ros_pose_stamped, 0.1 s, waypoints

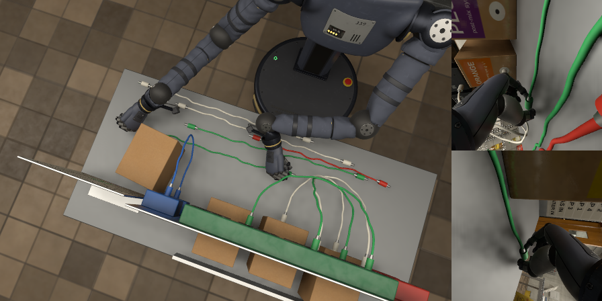R 552 -635 14, 1 -74 -67, 100 1 1, 14, tips 16 27 124, 15 67 126, 7 43 74, -10 40 66, -21 39 59. L 535 0 12, 4 74 -67, -100 6 0, 14, tips 14 -26 124, 15 -67 125, 6 -44 75, -10 -40 66, -21 -39 59. Base. Camera 733 -136 1345, -15 -7 -99, -34 94 -2
right_pose: {position: {x: 0.5522, y: -0.6345, z: 0.0139}, orientation: {x: 0.644, y: 0.648, z: -0.286, w: 0.291}}
right_gripper: {position: 0.0137}
right_thumb: {thumb_x: 0.0156, thumb_y: 0.0265, thumb_z: 0.1240}
right_index: {index_x: 0.0149, index_y: 0.0670, index_z: 0.1258}
right_middle: {middle_x: 0.0066, middle_y: 0.0434, middle_z: 0.0742}
right_ring: {ring_x: -0.0099, ring_y: 0.0403, ring_z: 0.0659}
right_little: {little_x: -0.0213, little_y: 0.0386, little_z: 0.0593}
left_pose: {position: {x: 0.5348, y: -0.0004, z: 0.0122}, orientation: {x: -0.628, y: 0.664, z: 0.279, w: 0.295}}
left_gripper: {position: 0.0140}
left_thumb: {thumb_x: 0.0144, thumb_y: -0.0263, thumb_z: 0.1245}
left_index: {index_x: 0.0152, index_y: -0.0670, index_z: 0.1252}
left_middle: {middle_x: 0.0064, middle_y: -0.0436, middle_z: 0.0746}
left_ring: {ring_x: -0.0097, ring_y: -0.0402, ring_z: 0.0658}
left_little: {little_x: -0.0214, little_y: -0.0391, little_z: 0.0594}
base: {forward: 0.0000, left: 0.0000, turn_left: 0.000}

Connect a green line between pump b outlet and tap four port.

right_pose: {position: {x: 0.5522, y: -0.6346, z: 0.0141}, orientation: {x: 0.642, y: 0.650, z: -0.284, w: 0.289}}
right_gripper: {position: 0.0063}
right_thumb: {thumb_x: 0.0147, thumb_y: 0.0316, thumb_z: 0.1240}
right_index: {index_x: 0.0155, index_y: 0.0604, index_z: 0.1254}
right_middle: {middle_x: 0.0064, middle_y: 0.0429, middle_z: 0.0739}
right_ring: {ring_x: -0.0100, ring_y: 0.0402, ring_z: 0.0658}
right_little: {little_x: -0.0208, little_y: 0.0387, little_z: 0.0592}
left_pose: {position: {x: 0.5350, y: -0.0003, z: 0.0115}, orientation: {x: -0.625, y: 0.665, z: 0.281, w: 0.296}}
left_gripper: {position: 0.0053}
left_thumb: {thumb_x: 0.0154, thumb_y: -0.0332, thumb_z: 0.1240}
left_index: {index_x: 0.0157, index_y: -0.0607, index_z: 0.1249}
left_middle: {middle_x: 0.0064, middle_y: -0.0438, middle_z: 0.0738}
left_ring: {ring_x: -0.0097, ring_y: -0.0402, ring_z: 0.0659}
left_little: {little_x: -0.0211, little_y: -0.0392, little_z: 0.0598}
base: {forward: -0.0001, left: 0.0000, turn_left: 0.000}
